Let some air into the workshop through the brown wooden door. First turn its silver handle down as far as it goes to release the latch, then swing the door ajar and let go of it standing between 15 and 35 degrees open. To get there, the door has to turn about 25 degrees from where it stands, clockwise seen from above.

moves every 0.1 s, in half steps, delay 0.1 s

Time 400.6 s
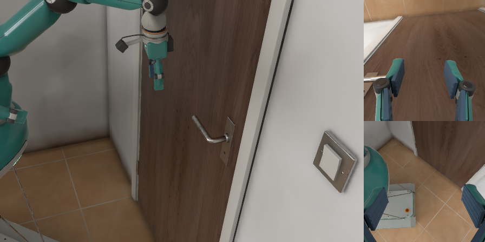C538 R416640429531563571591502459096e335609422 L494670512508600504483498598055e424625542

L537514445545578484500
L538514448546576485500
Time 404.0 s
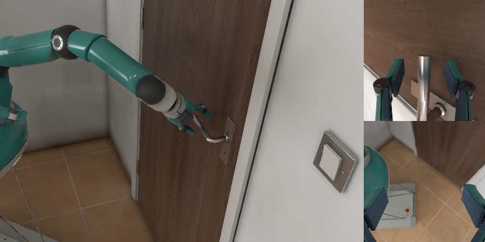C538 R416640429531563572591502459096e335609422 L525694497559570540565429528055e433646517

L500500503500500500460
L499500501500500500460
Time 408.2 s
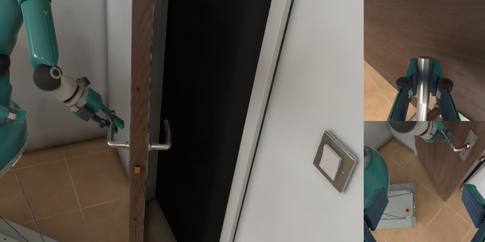C538 R416640429531563572591502459096e335609422 L467695490570570512570429505014e403611536

L469498501504506501500
L475498501504504501500
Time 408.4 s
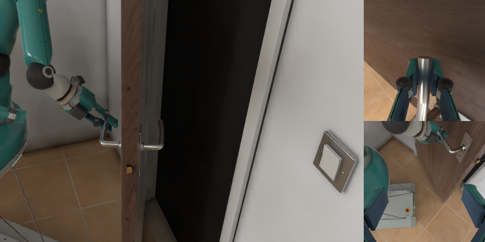C538 R416640429531563572591502459096e335609422 L462694490571570510570429502014e401609537

L482498499504504501500
L487498499
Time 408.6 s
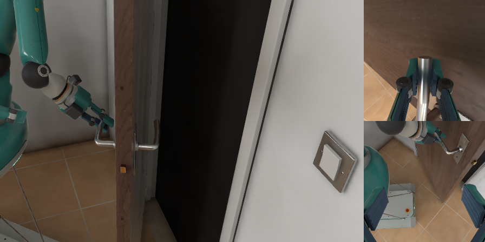C538 R416640429531563572591502459096e335609422 L459694490571570510570429500014e399609538

L493496499507502501500
hold
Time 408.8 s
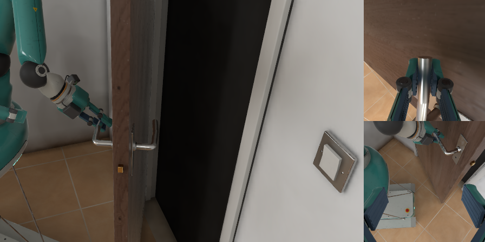C538 R416640429531563571591502459096e335609422 L458694490570570510571429500014e399608538

L499496499
hold
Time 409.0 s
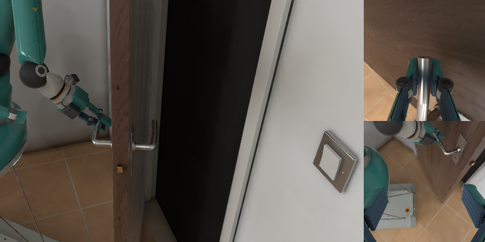C538 R416640429531563571591502459096e335609422 L458694490570570511571430499014e398608538

hold
L497494497503502500540
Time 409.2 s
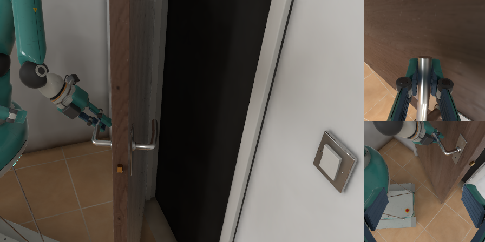C538 R416640429531563571591502459096e335609422 L458694490570570511571430499014e399608538

L494492497503502500540
L491488498503502500540
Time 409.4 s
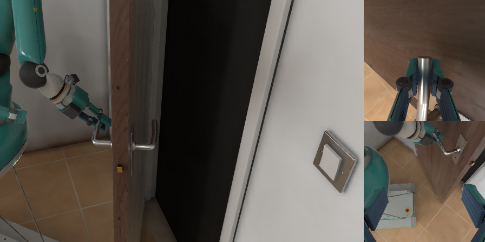C538 R416640429531563571591502459096e335609422 L458694490570570510571429499016e398608538

L490488499503500500540
L480480498503500500540
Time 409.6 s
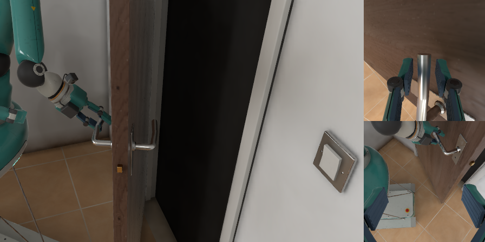C538 R416640429531563572591502459096e335608422 L457693490570570511571429498031e398608538

L469468496500500500540
L454452493500500500540
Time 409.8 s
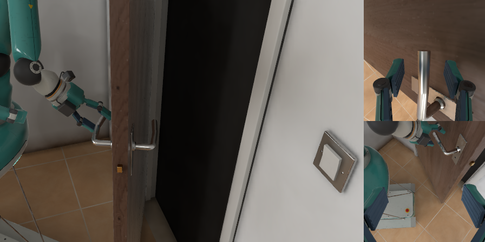C538 R416640429531563572591502459096e335608422 L454690490570570511571429497057e396607538

L444444492500500500535
L444444492
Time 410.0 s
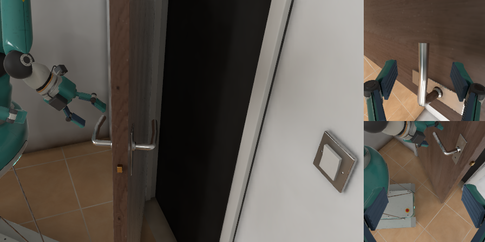C538 R416640429531563572591502459096e335609422 L449685489570570511571429497079e393606540

L452450493
L464462494
